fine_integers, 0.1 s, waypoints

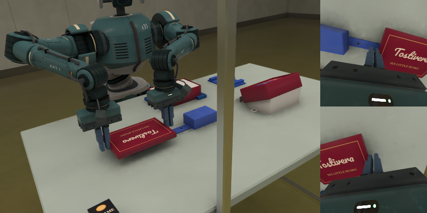R 530 -322 46, 0 -2 -100, -1 -100 2, 6. L 532 -103 45, 0 1 -100, 1 -100 -1, 5. Base. Camera 1209 -507 469, -79 44 -42, 52 85 -8
52985,-32198,4618,31182,-227,42,564,53242,-10345,4537,-31299,-86,18,454,0,0,0

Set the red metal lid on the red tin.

52979,-31500,5368,31328,-288,43,840,53121,-10914,5287,-31435,81,-51,787,30,-4,2
